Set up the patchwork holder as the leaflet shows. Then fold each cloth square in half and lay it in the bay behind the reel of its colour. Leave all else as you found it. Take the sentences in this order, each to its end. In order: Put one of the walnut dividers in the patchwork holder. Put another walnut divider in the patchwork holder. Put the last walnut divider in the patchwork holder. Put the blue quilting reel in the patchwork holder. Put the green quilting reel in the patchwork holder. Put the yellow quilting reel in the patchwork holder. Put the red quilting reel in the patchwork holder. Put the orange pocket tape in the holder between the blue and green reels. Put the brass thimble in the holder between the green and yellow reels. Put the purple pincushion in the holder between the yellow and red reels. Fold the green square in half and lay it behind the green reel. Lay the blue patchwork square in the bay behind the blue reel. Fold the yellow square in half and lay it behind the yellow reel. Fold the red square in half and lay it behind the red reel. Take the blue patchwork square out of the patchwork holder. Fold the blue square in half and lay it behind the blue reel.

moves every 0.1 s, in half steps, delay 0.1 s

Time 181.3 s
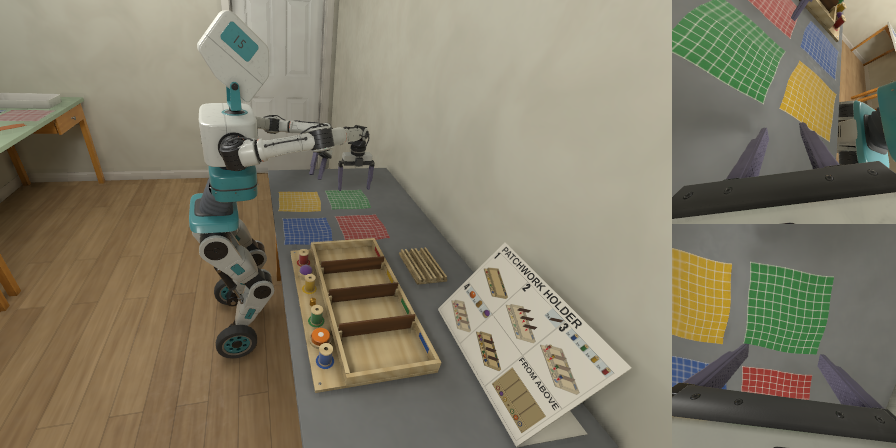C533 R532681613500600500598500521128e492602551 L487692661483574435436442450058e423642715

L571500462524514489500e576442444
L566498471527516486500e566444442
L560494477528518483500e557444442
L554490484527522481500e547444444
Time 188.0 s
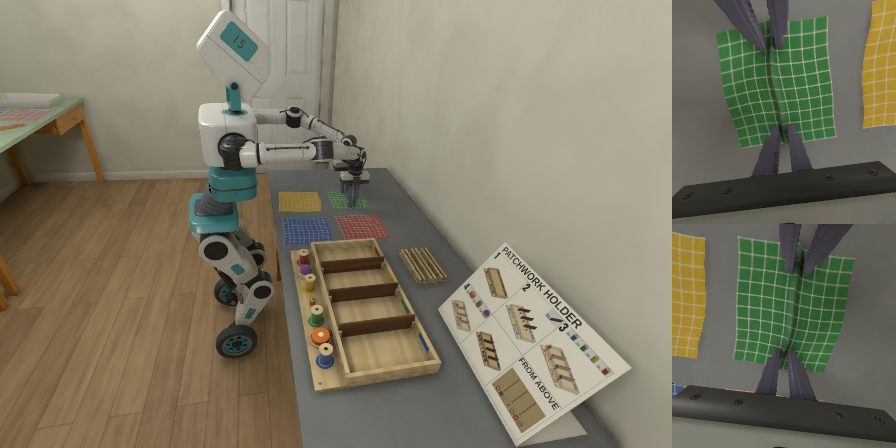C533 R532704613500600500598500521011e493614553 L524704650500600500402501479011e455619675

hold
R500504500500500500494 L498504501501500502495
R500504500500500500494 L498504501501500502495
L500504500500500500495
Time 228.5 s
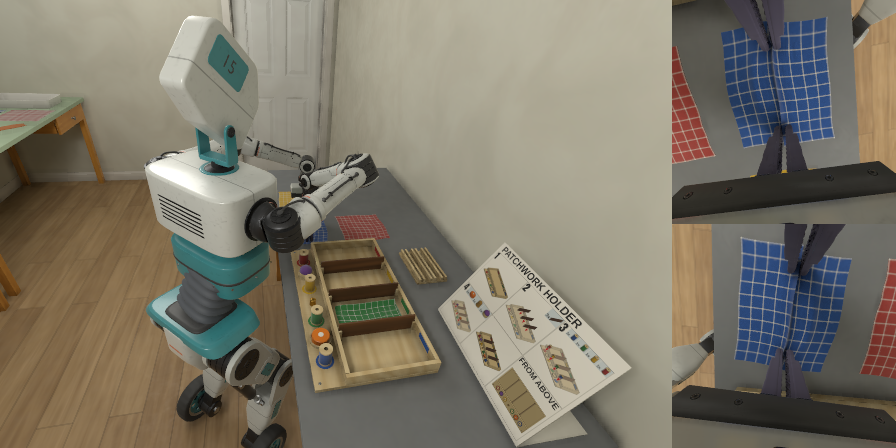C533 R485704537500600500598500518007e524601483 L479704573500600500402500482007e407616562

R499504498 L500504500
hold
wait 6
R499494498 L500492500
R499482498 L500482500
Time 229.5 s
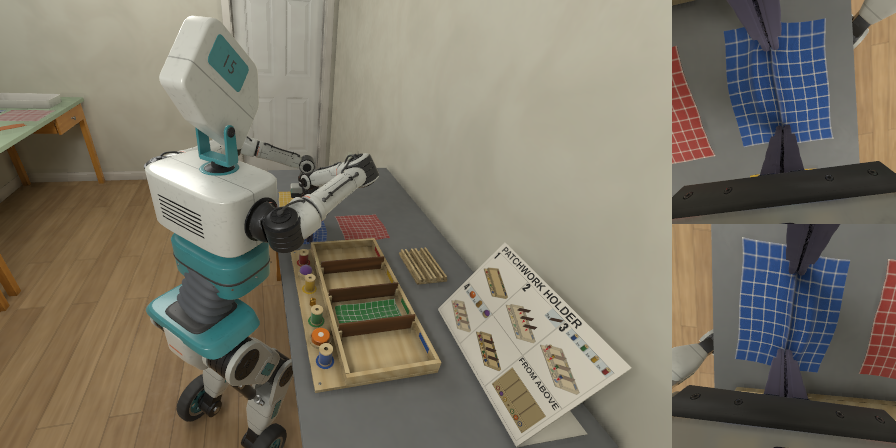C533 R485704537500600500598500518002e524601483 L478704573500600500402500482002e407616562

R500468500e498476495 L500468500
R500458500 L500458500
R500452500 L498452501
R499450498 L498450501e499468498
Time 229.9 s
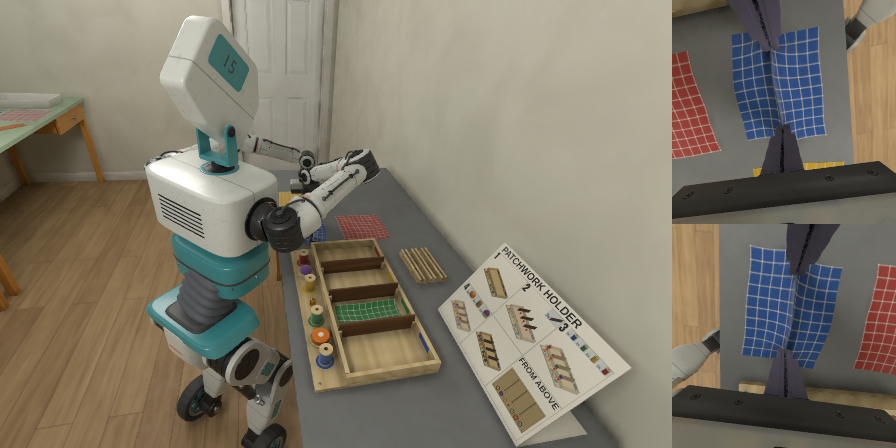C533 R485698537500600500598500518002e524597482 L479698573500600500402500482002e406613562

R500450500 L500448500
R500448500 L500448500
R500448500 L500450500
R500450500e495472489 L500450500
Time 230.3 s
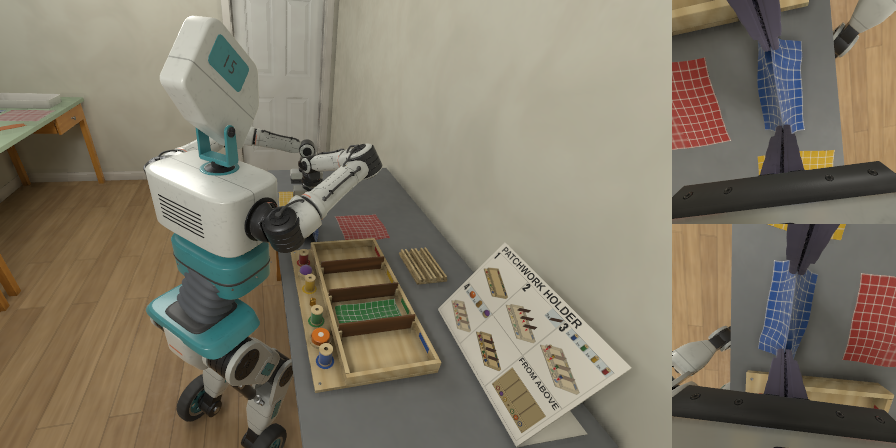C533 R485687537500600501598500518002e525592479 L478687573500600500402500482002e405606562

R502450499 L500450500
R500448500 L500448500
R500450500 L500448500
R500450500 L500450500e503472492
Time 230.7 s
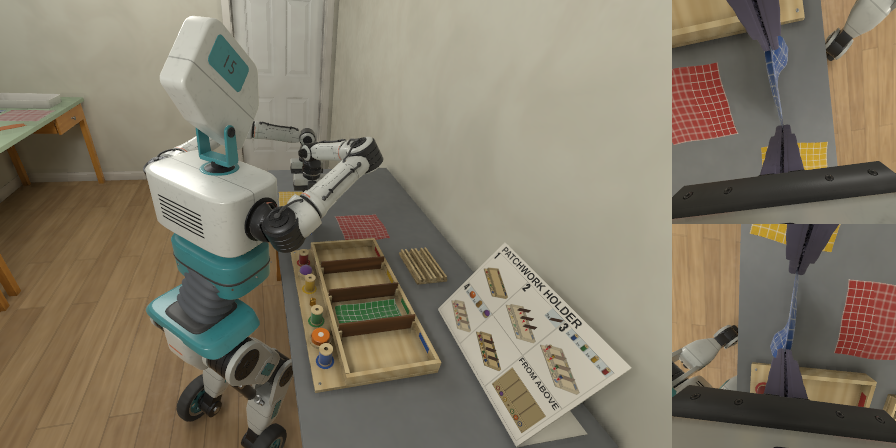C533 R485675537500600500598500518002e525586476 L478675573500600500402500482002e404602561

R499454498 L500456500
R500462500 L500460500
R500472500 L500470500
R500480500 L501480502
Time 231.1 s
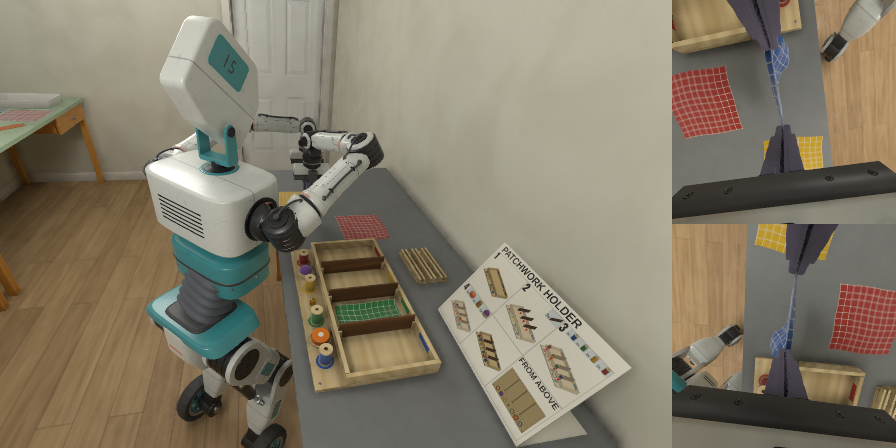C533 R485665537500600500598500518002e524582474 L478664573500600500402500482002e404596560

R500490500
L500498500
hold
hold
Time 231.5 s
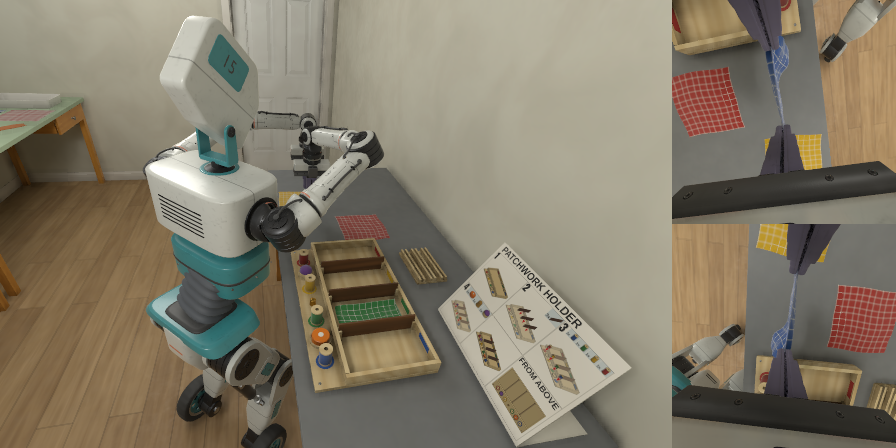C533 R485663536500600500598500518002e524582473 L478663573500600500402500482002e404596559

hold
hold
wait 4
B500500498
B500500494
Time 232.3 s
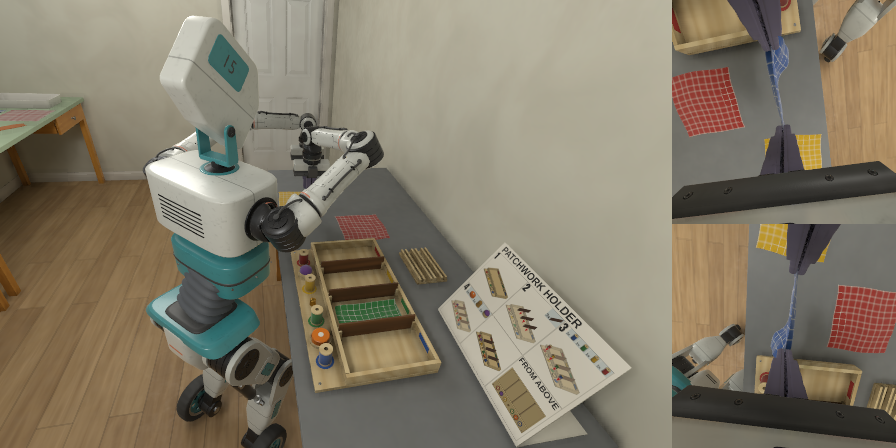C533 R485663537500600500598500518002e524582473 L478663573500600500402500482002e404596559

B500500487
B500500480
R502500499 B500500473
L502500499 B500500467
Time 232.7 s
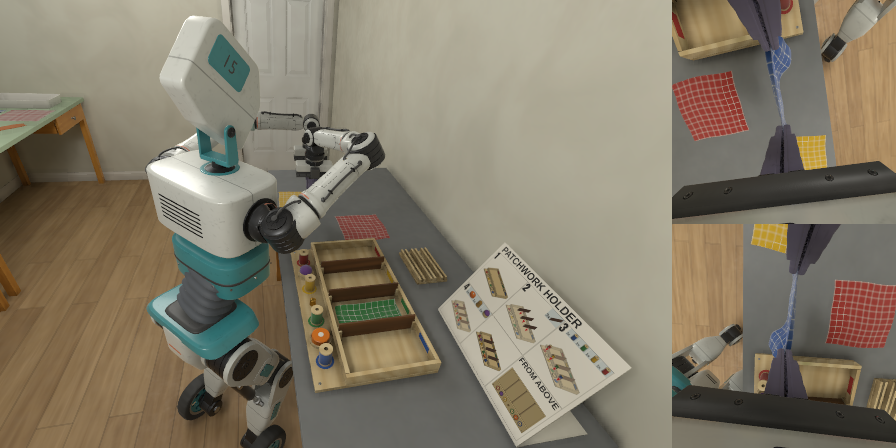C533 R489663533500600500599500513002e525582467 L484663570500600500401500487002e411596560

B500500461
R501500497 B500500455
B500500449
B500500444
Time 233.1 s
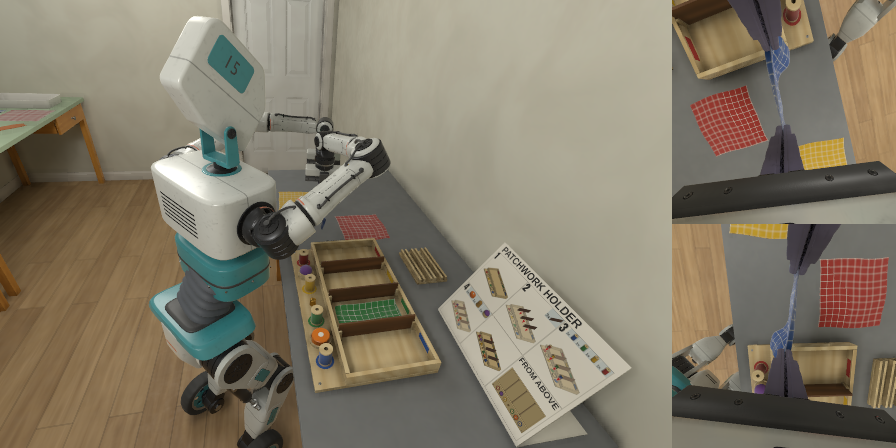C533 R499663523500600500600500500002e527582452 L499663561500600500400500499002e427596560

L502500499 B500500439
B500500434
B500500430
L500500500502502499500 B500500427
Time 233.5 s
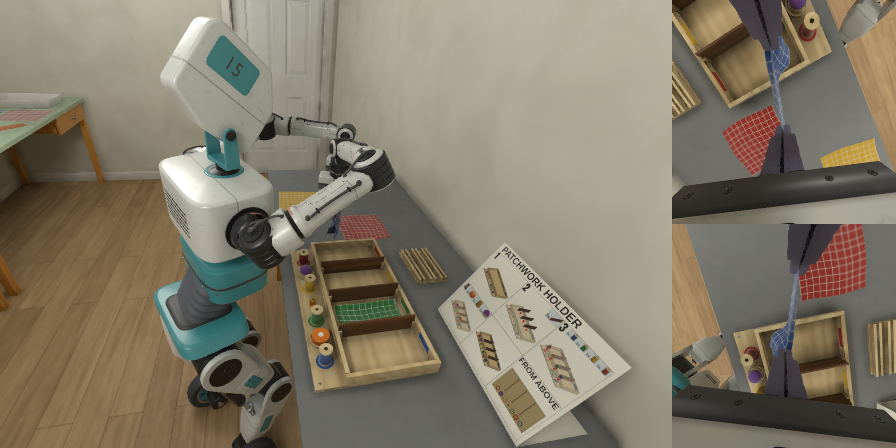C533 R512663506500600500598500481002e525582430 L520663543500600500402500519002e449596555

B500500424
B500500422
R502500499 B500500420
B500500418
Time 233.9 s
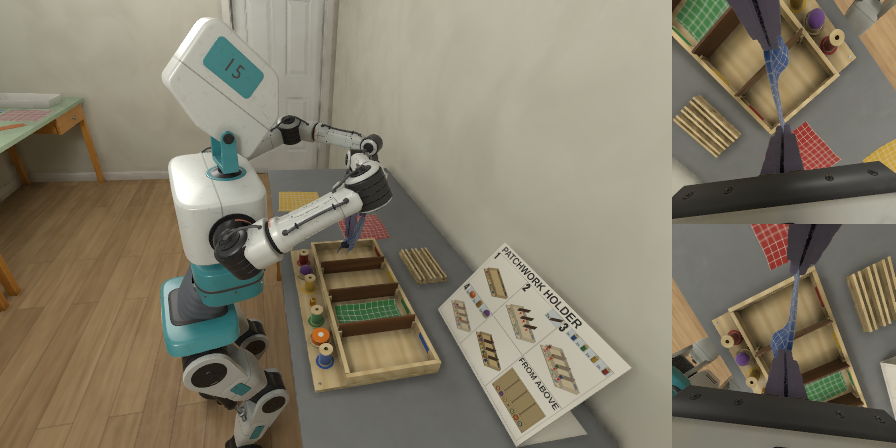C533 R522663485500600501592500461002e521582411 L537663520500600500408500539002e467596548

R499500498 B500500417
B500500417
B500500417
B500500418
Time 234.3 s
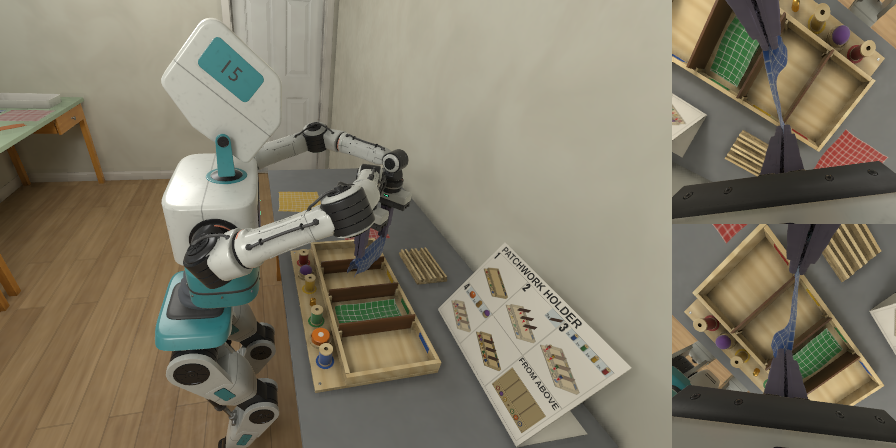C533 R528663458500600501579500439002e508582386 L551663487500600500421500561002e491596532

B500500420
B500500422
B500500424
R500500500498500501500 B500500428
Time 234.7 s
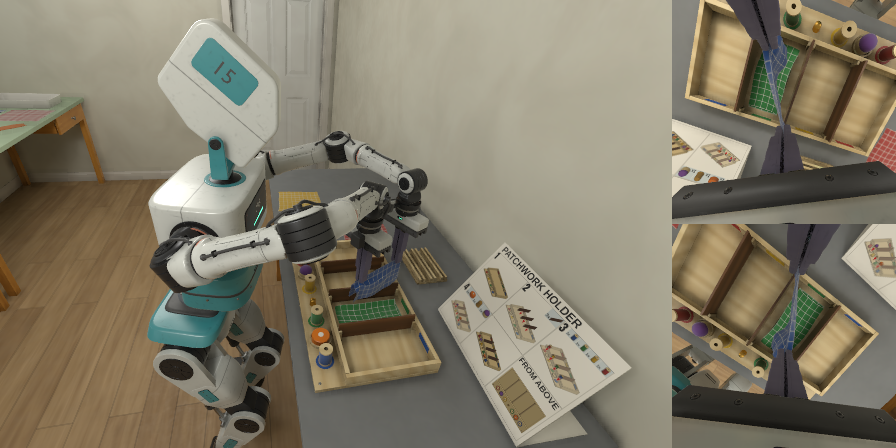C533 R526663427500600501560500420002e485582362 L557663449500600500441500581002e513596506

B500500431
B500500435
B500500440
B500500445
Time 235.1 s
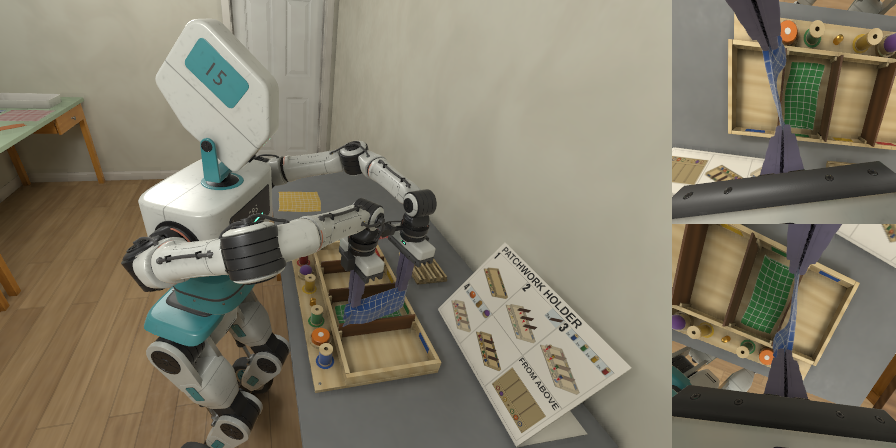C533 R520663405500600500542500409002e466582350 L554663420500600500459500591002e523596486

B500500450
B500500455
R501500502 L501500502 B500500461
B500500468
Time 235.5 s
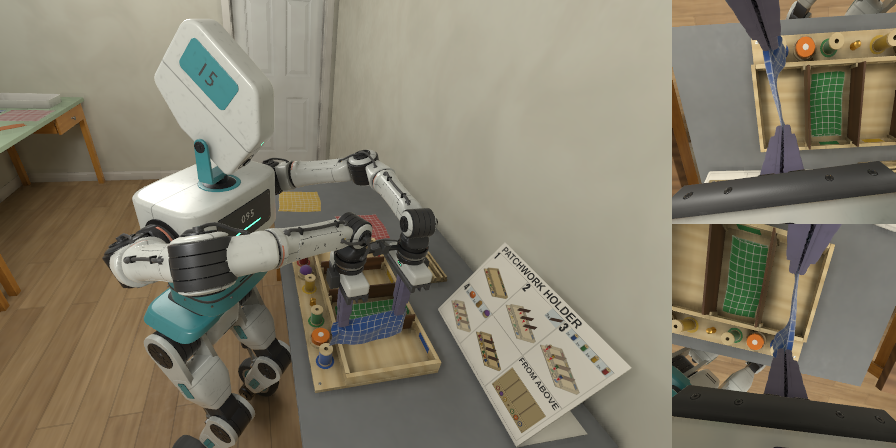C533 R513663391500600500529500404002e455582345 L549663402500600500471500596002e526596474

B500500475
B500500481
B500500488
R501500502 L501500502 B500500495
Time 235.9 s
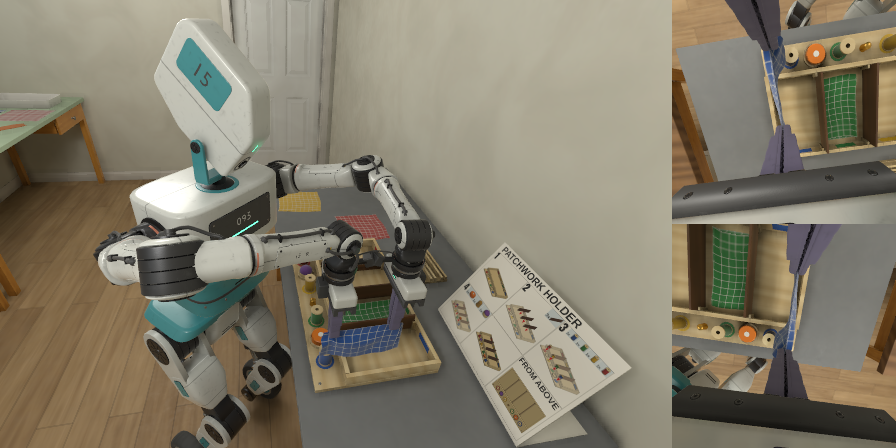C533 R508663384500600500521500402002e446582343 L544663392500600500479500598002e528596465

hold
hold
hold
hold
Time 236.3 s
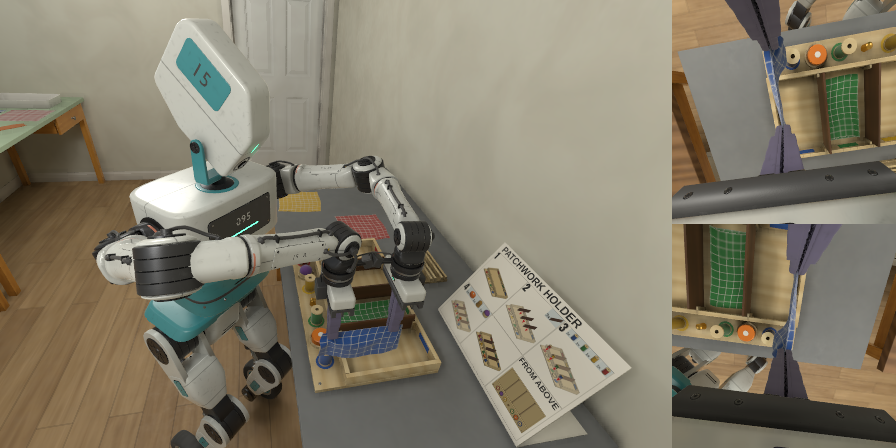C533 R507663383500600500520500402002e446582343 L544663391500600500480500598002e528596464

hold
hold
hold
hold
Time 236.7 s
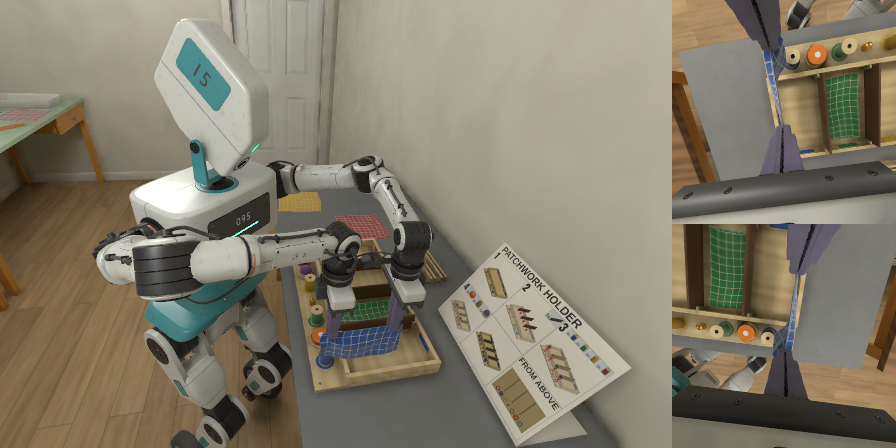C533 R507663383500600500520500402002e446582343 L544663391500600500480500598002e528596464

hold
hold
hold
hold
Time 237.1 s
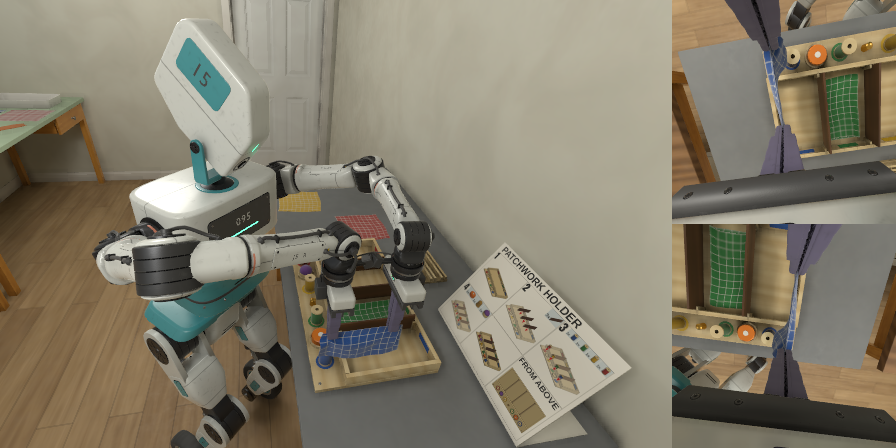C533 R507663383500600500520500402002e446582343 L544663391500600500480500598002e528596464

hold
hold
R506500499 L508500499
R515502495 L516502497
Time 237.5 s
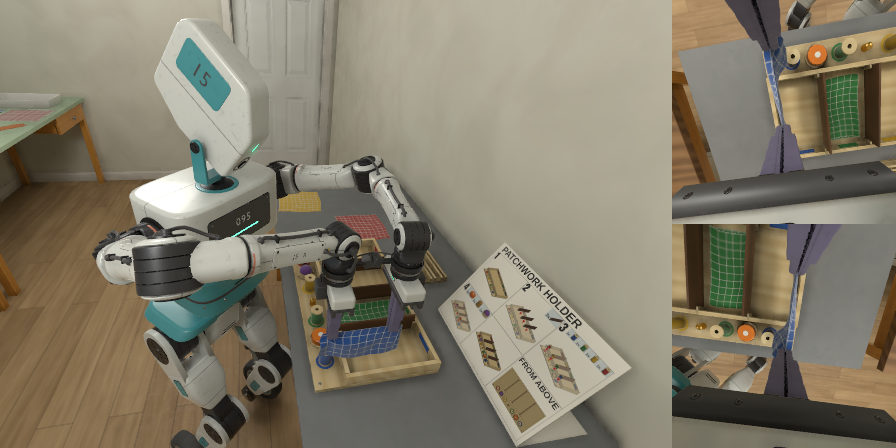C533 R507663383500600500520500402002e446582343 L544663391500600500480500598002e528596464

R524502494 L522502495
R528502494497500499500 L528502494498498501500
R532504492 L533502492
R535504491 L535504491497500499500
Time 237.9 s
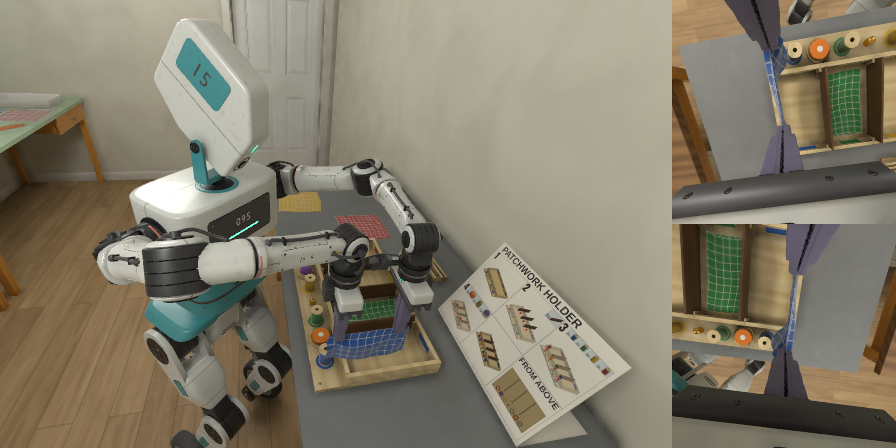C533 R512663382500600499520499402002e448584345 L549663390500600500480500598002e528597462

R535504491 L535504491
R535504491 L538502492
R535502491497498499500 L538502492499498498500
R535502491e520506524 L536504493
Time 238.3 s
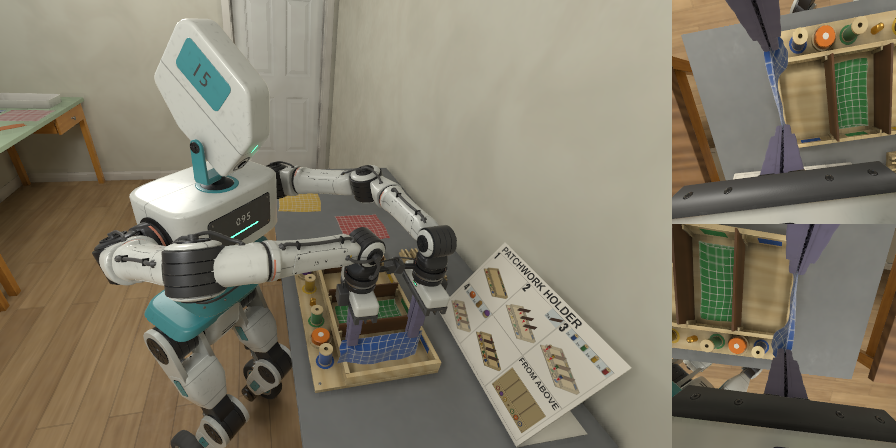C533 R520664380500600499520499402002e453587348 L556664388500600498480501598002e526600457

R535504491497500499500 L538504492498500496500
R535504491 L537504490
R533506492497500499500 L533506492497500499500
R529508491 L530508493
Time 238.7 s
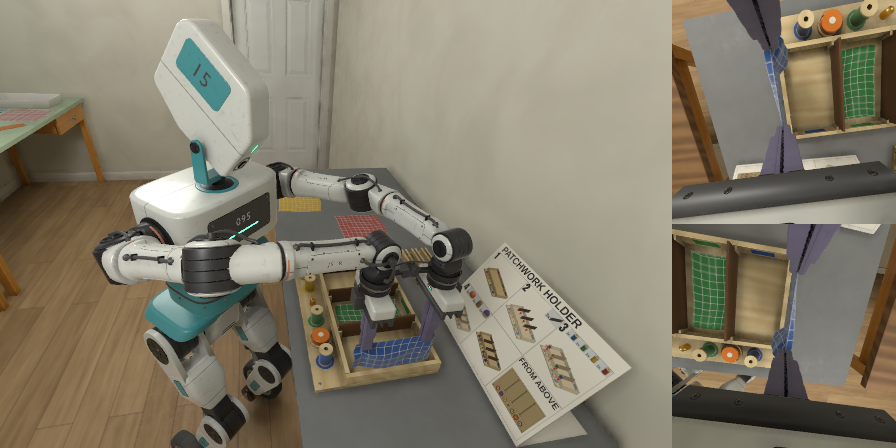C533 R529665378500600497521497402002e459591354 L565665385501600497479503598002e521605448

R519518494497500499500 L520518495
R509528496497500499500 L511528495498500496500
R505534498497500499500 L507534497497500497500
R503536501497500499500 L504534500496498500500
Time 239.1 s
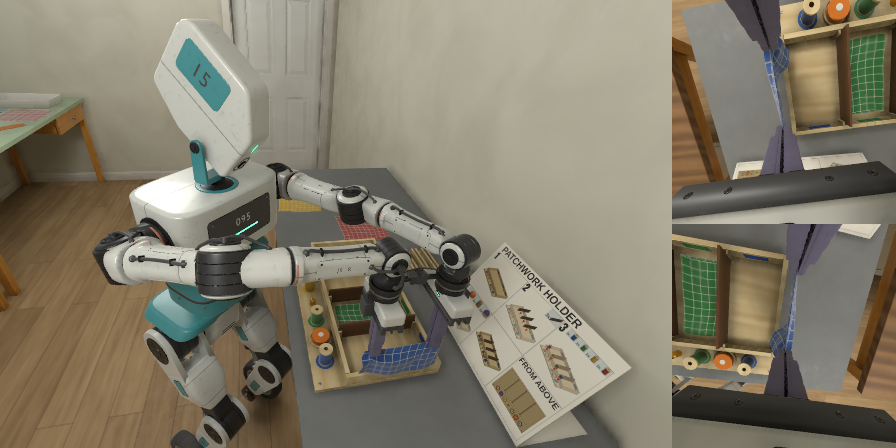C533 R532668376501600496521496402002e461593356 L569669384501600496479504598002e519608444

R497532503496500500500 L500532504496498500500
R496526511 L498526510e527496545
R495518522497500499500 L496518521497500499500
R493512529497500499500e504492514 L493510529497500499500
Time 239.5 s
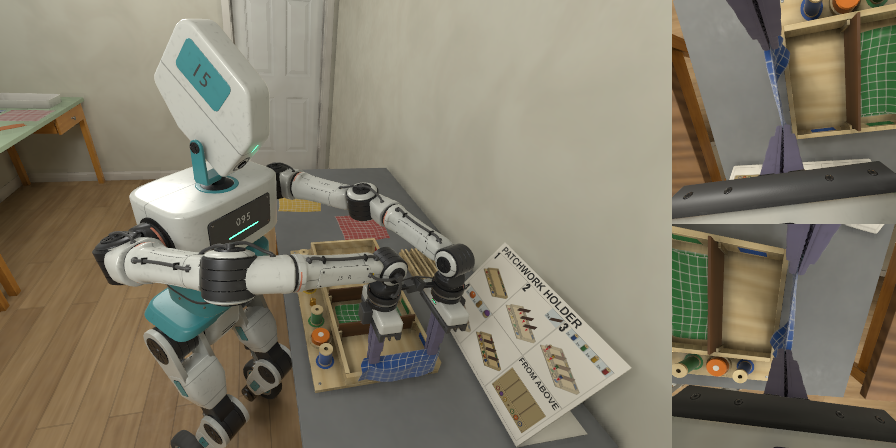C533 R532675378501600494522494403002e462596356 L569676386502600494478507597002e525609452

R491508535497500499500 L492506536496500500500
R491508535497500499500 L492508536
R491512535 L491512535
R491514533498500501500 L492514532498500501500
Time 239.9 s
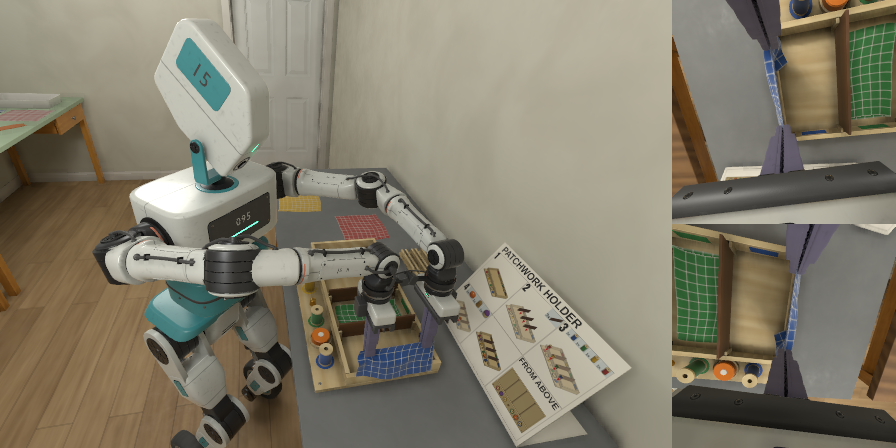C533 R531678386502600491522491403002e463595359 L567678394503600491478509597002e532607468

R491516533 L492516532
R492518532497500499500 L493518534497500499500
R493522529 L494520531
R493522529 L493522529e506498532
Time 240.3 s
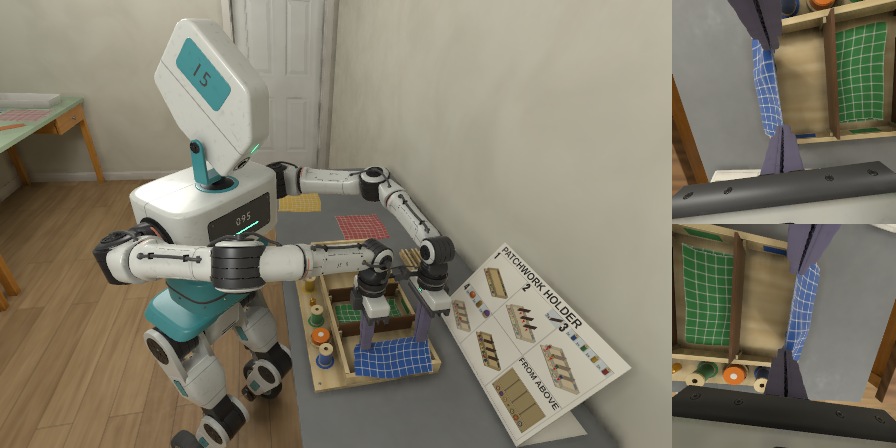C533 R529681392502599490522490403002e465595362 L566681400503599490478511597002e535607476

R494522525498500501500 L494522527500502500500
R494520520 L496518521497502499500
R497514517 L497514517
R497510512 L499510512
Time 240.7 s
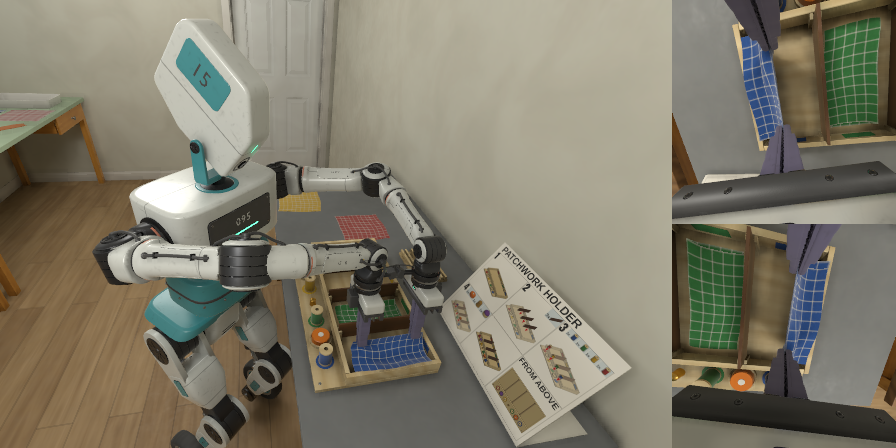C533 R528686397502599489522488403002e467597365 L564686406503599489479512597002e536608483

L498506505
hold
R500500500
hold
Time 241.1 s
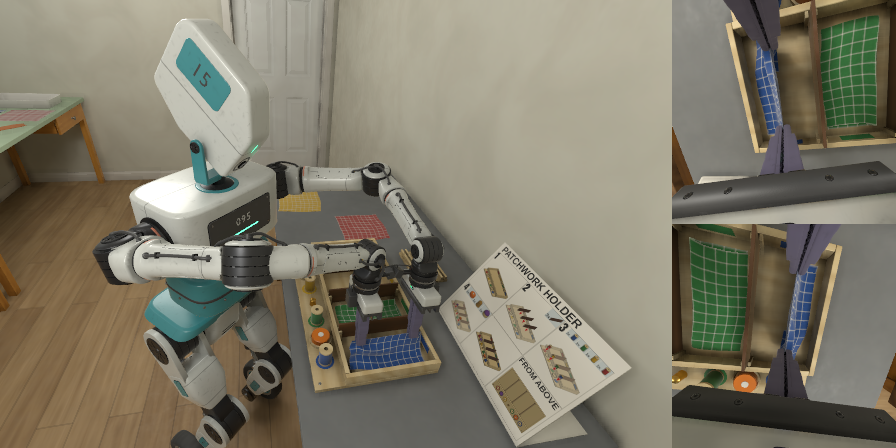C533 R528687399502599489522489403002e467598366 L564687407503599488479512597002e536608485

hold
R500500500497500499500
R499502503e498492505 L501502502
R498506505e501494508 L501506506498500501500
R498510510 L499512512
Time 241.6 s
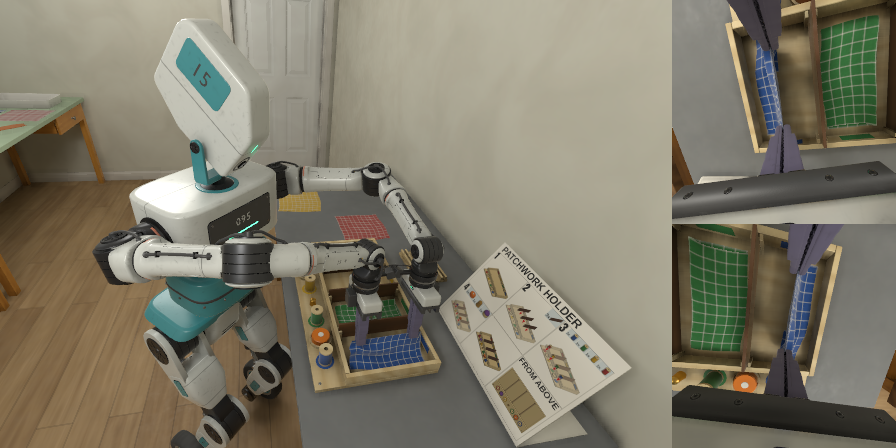C533 R527688399503599488522487403002e467597366 L564688407503599488479512597002e536608485

R496516515 L496516515
R494520516498502501500 L497520517
R495522518497500499500 L497522517497500499500
R497524517 L497524517
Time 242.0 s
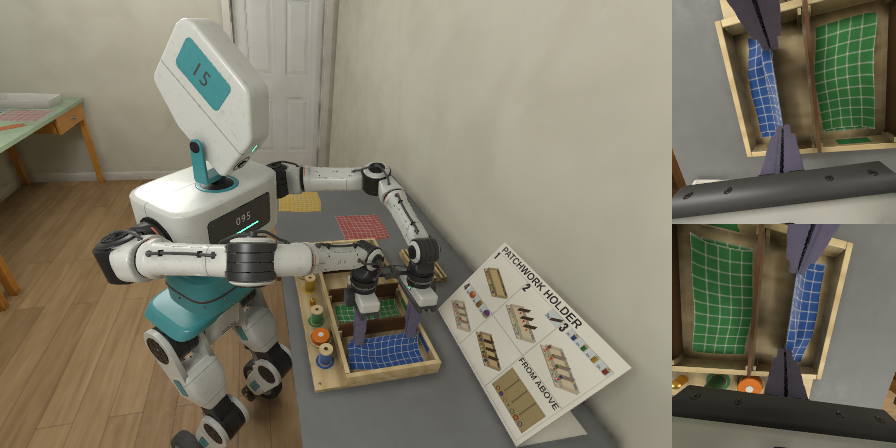C533 R527691403503599487521487403002e468598369 L563692411503599487479513597002e537609488

R496526515 L497526517
R497528512 L498526514
R499526512 L498524510
R497520508 L499520507
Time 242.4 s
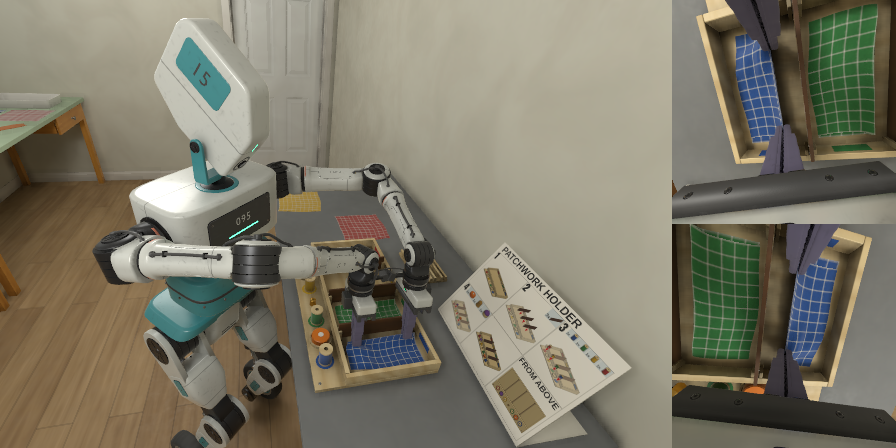C533 R526698406503599487522486403002e470602371 L562698414503599486479514597002e537612493

R498514505e503520497 L501514506
R499508503e502518495 L500510504
R500504500e501508497
hold
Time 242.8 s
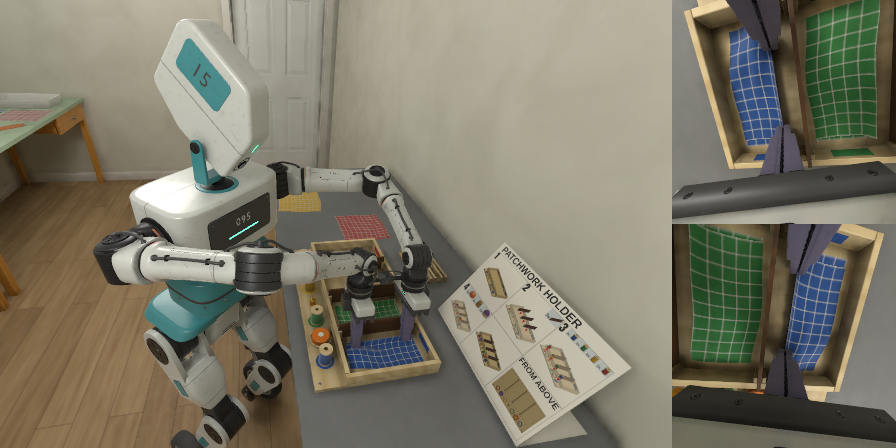C533 R526700407503599487522486403002e470605371 L562700415503599486479514597002e537614493

hold
hold
R500500500500500500513 L500500500500500500513
hold
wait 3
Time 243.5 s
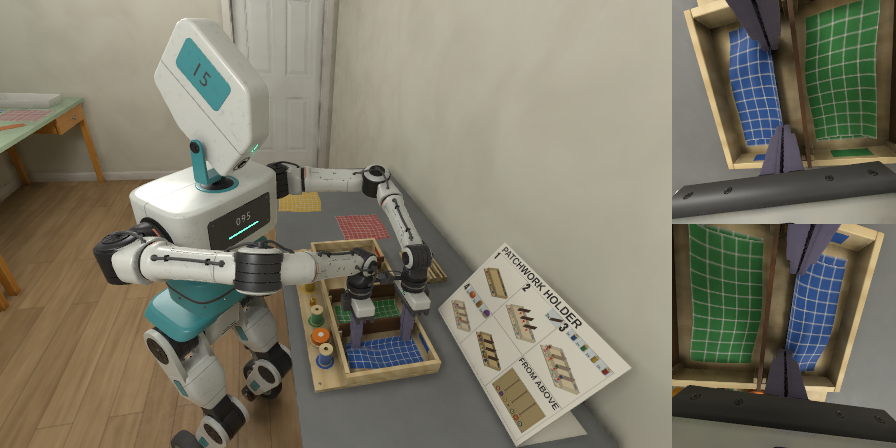C533 R526700407503599487522486403002e470605371 L562700415503599486479514597010e537614493

hold
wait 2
R500490500 L500492500
R500480500 L500482500
R500472500 L500470500501500502500
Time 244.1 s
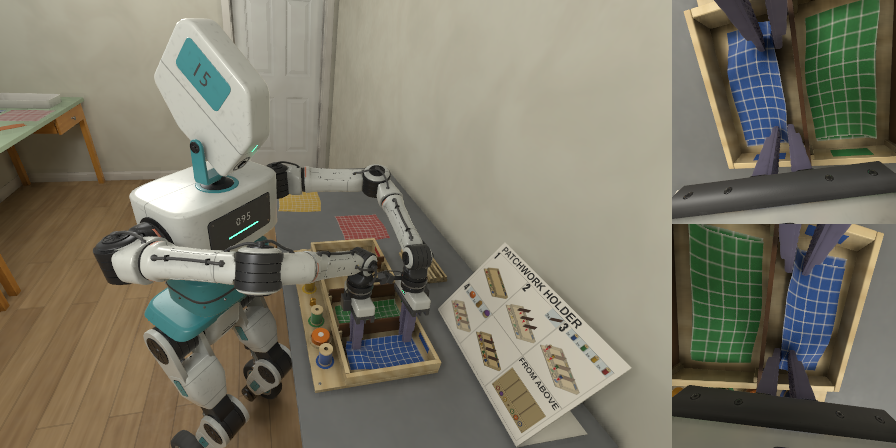C533 R526699407503599487522486403015e470605371 L562699415503599486479514597015e537613493

R498466501503500501500 L500464500503500501500e498474495
R499460498505500502500 L501460497504500500500e498472486
R500458496507500501500 L500458496507500501500
R502456495508500503500 L500456496508500503500
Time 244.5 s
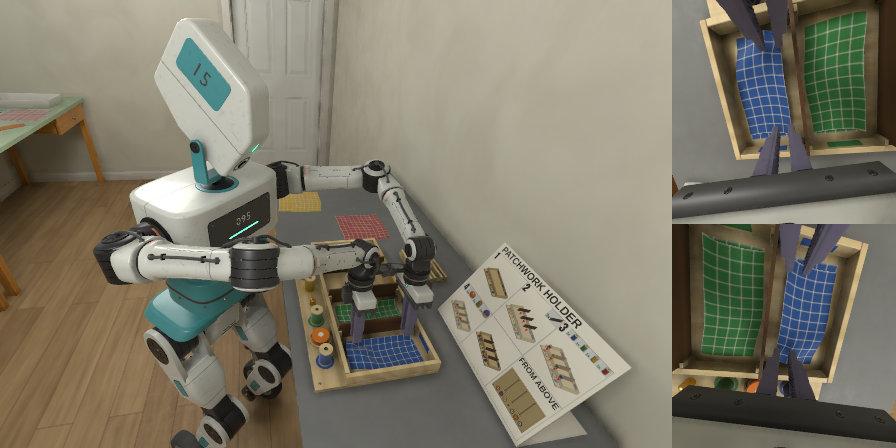C533 R526692407503599488522488403015e469601369 L562692415503599488479512597015e537609492

R502458495508500503500 L500456496508500503500
R503462497507500501500 L500462496507500501500
R501468497505500502500 L500468496507500501500
R500474496503500501500 L501474497
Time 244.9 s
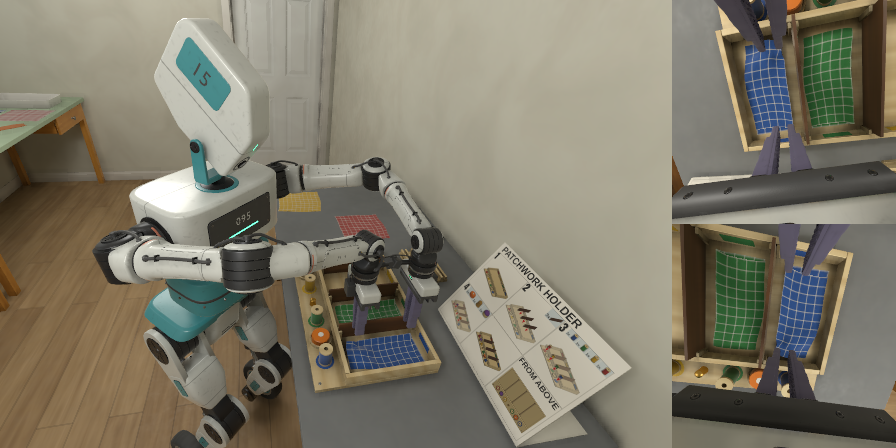C533 R526682406501600495522495403015e467598365 L562682414501600494479506598015e536604487

R499482498503500501500 L501482497503500501500
hold
R500498500
hold
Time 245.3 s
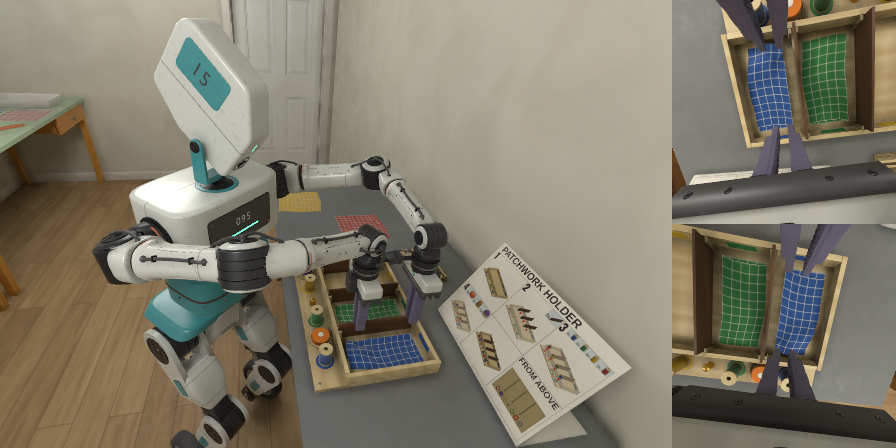C533 R526679405501600496522496402015e466597364 L563679414500600496479504598015e536604486

hold
L500500500 B500500501
B500500504
B500500509
B500500514
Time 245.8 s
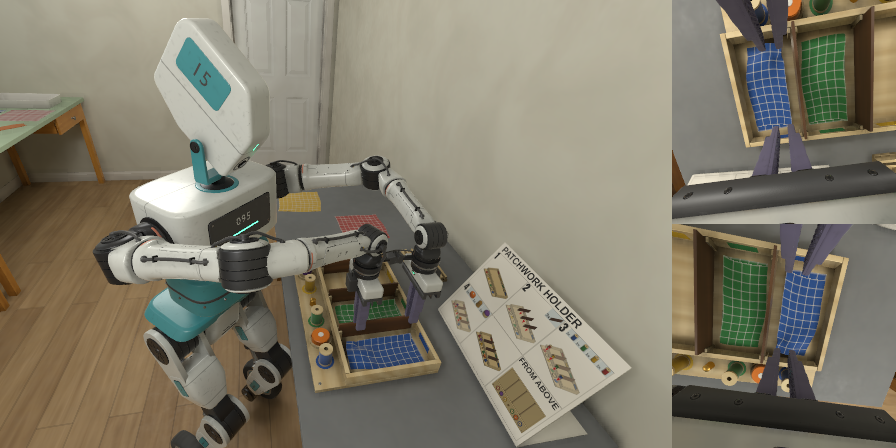C533 R526679406501600496523496403015e467597364 L563679415500600496478504597015e536604486

B500500519
B500500524
R501500502 L501500502 B500500529
B500500533
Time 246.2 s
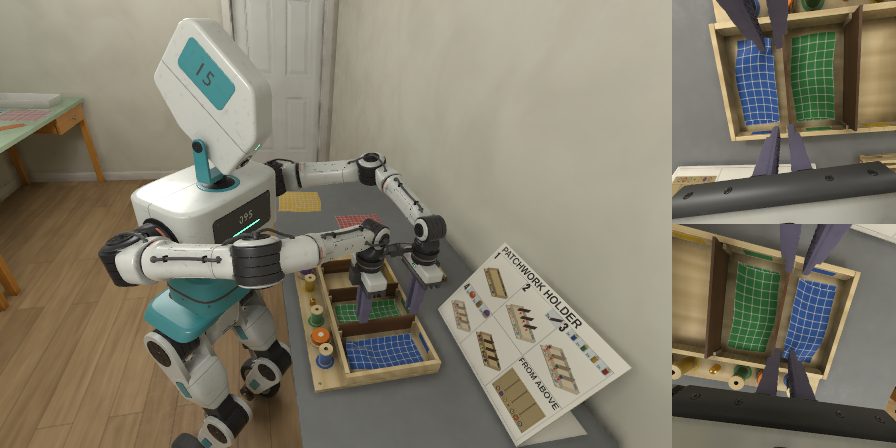C533 R529679413501600496529496404015e471597367 L565679424501600496472504596015e533604493

B500500537
B500500541
B500500546
L501500502 B500500550
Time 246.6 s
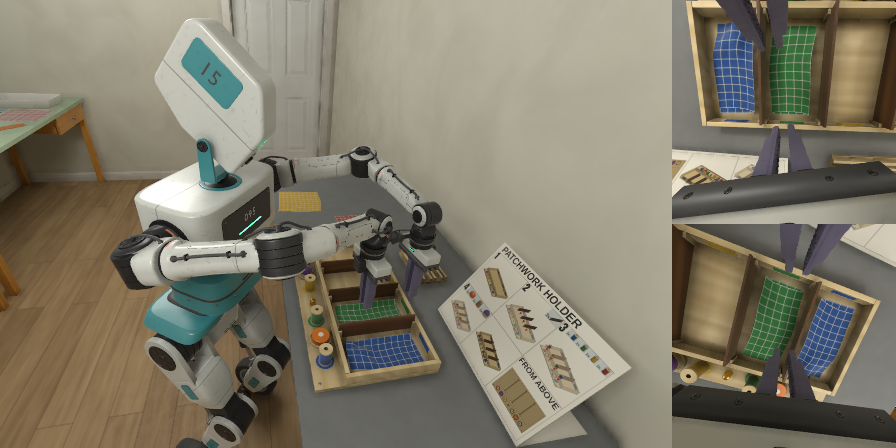C533 R533679429501600497542496409015e483597376 L567679445501600497459504591015e525604510

R501500502 B500500554
B500500557
L498500501 B500500561
B500500564
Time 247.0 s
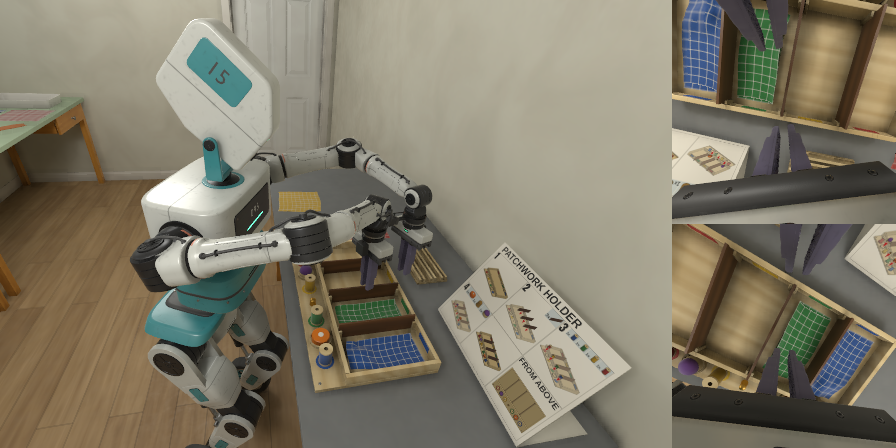C533 R534679447502600497555496417015e492597385 L566679468502600497445504584015e516604523

B500500567
B500500570
B500500573
B500500575
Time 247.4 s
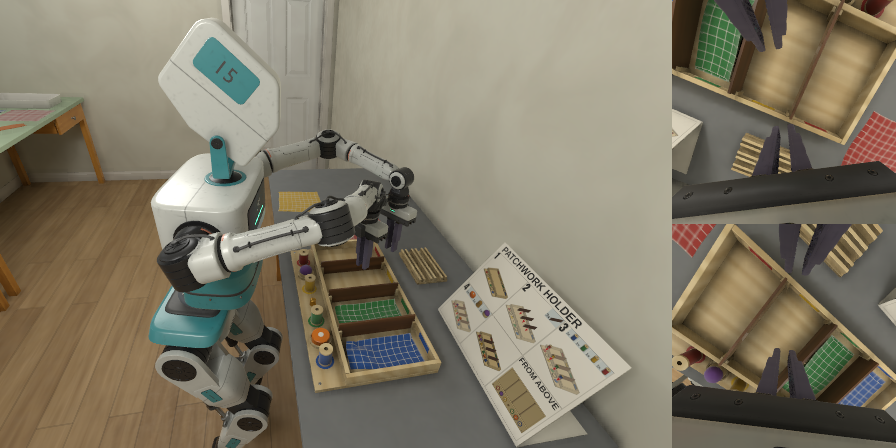C533 R531679475502600497573496432015e505597407 L557679502503600497427504568015e493604547

B500500577
B500500579
B500500581
L499500503 B500500582
